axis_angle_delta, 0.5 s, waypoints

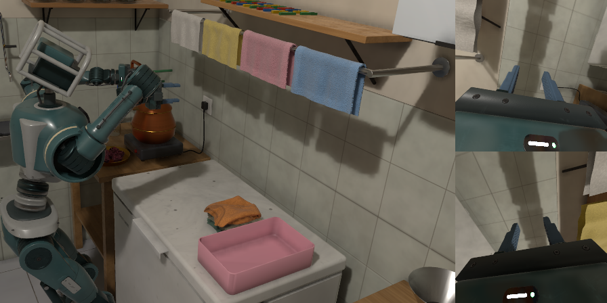R 510 26 407, 100 0 -4, 4 2 100, 49. L 496 288 396, 94 -34 -5, -5 0 -100, 47. Base. Camera -292 -1583 927, 51 77 -39, 85 -52 8

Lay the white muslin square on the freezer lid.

right position: 0.1 0.8 1.5; rotation: 0.04 -1.00 0.00 6.2
left position: 0.6 -0.1 1.5; rotation: 0.05 -1.00 -0.01 6.4
